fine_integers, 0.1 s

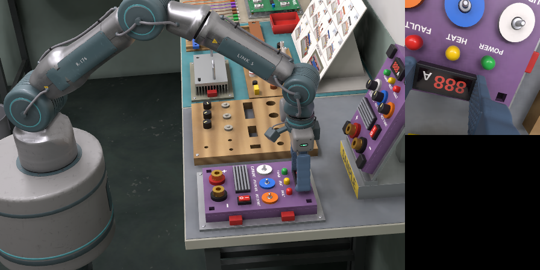R 595 -339 851, 2 9 -100, 29 95 9, 62. Base. Camera 1 -1546 1827, 24 81 -54, 94 -33 -7
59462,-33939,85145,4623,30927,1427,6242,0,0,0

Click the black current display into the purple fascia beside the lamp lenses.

59485,-33943,85065,4627,30917,1426,5285,1,-4,-2
